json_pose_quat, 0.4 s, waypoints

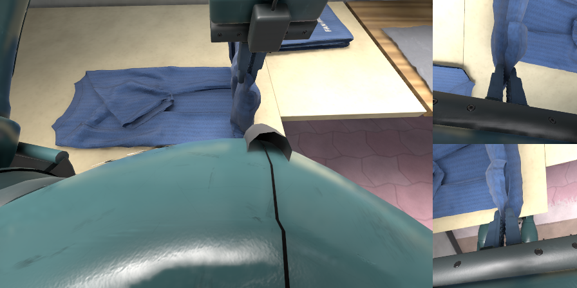R 323 13 966, 12 3 -99, 26 -97 0, 5. L 517 60 965, 0 0 -100, -25 97 0, 7. Base. Head 12 62. Camera 92 13 1155, 46 10 -88, 21 -98 0
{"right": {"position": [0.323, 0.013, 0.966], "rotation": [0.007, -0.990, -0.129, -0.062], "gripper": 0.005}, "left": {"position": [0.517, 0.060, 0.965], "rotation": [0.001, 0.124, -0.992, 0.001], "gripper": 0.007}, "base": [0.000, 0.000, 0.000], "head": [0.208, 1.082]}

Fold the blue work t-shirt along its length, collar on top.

{"right": {"rotation": [0.006, -0.990, -0.129, -0.062], "gripper": 0.000}, "left": {"position": [0.517, 0.061, 0.965], "rotation": [0.001, 0.124, -0.992, 0.002], "gripper": 0.006}, "base": [-0.017, 0.064, 0.000], "head": [0.208, 1.080]}
